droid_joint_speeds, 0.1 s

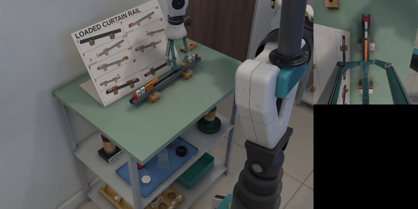R joints 115 51 -111 107 -81 80 87, 499 -184 71, 0 0 -100, -82 57 0, 0, tips 0 -5 199, 4 3 200, -5 3 200. Torso joints 258. Camera -194 716 864, 50 -56 -66, -77 -64 -4

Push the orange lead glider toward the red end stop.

[0.00, 0.00, 0.00, 0.00, 0.00, 0.00, 0.00, 0.90, 0.000, 0.000, 0.000, -0.029, -0.015, -0.024, 0.022, -0.005, -0.017, 0.000]
